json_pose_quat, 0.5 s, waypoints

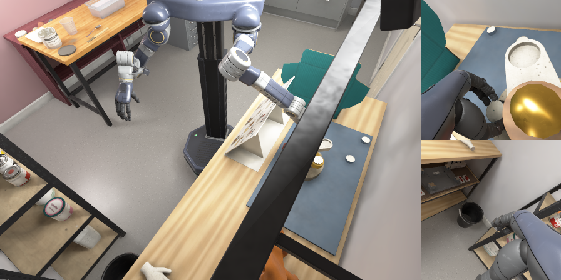R 406 -282 200, 0 0 -100, 100 0 0, 96, tips 15 -12 123, 21 106 124, 4 106 125, -13 107 122, -28 104 102. L 365 552 104, 17 -1 -98, 57 -81 11, 32, tips 14 -21 124, 24 -68 125, 6 -68 126, -10 -43 56, -22 -42 51. Base. Camera 1098 311 1021, -57 -18 -80, -22 97 -6
{"right": {"position": [0.406, -0.282, 0.200], "rotation": [0.002, -0.707, -0.707, 0.000], "gripper": 0.096, "thumb": [0.015, -0.012, 0.123], "index": [0.021, 0.106, 0.124], "middle": [0.004, 0.106, 0.125], "ring": [-0.013, 0.107, 0.122], "little": [-0.028, 0.104, 0.102]}, "left": {"position": [0.365, 0.552, 0.104], "rotation": [0.031, 0.948, 0.305, 0.082], "gripper": 0.032, "thumb": [0.014, -0.021, 0.124], "index": [0.024, -0.068, 0.125], "middle": [0.006, -0.068, 0.126], "ring": [-0.010, -0.043, 0.056], "little": [-0.022, -0.042, 0.051]}, "base": [0.000, 0.000, 0.000]}

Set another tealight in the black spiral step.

{"left": {"position": [0.364, 0.551, 0.097], "rotation": [0.027, 0.950, 0.300, 0.083], "gripper": 0.017, "thumb": [0.015, -0.029, 0.123], "index": [0.023, -0.061, 0.124], "middle": [0.006, -0.066, 0.125]}}
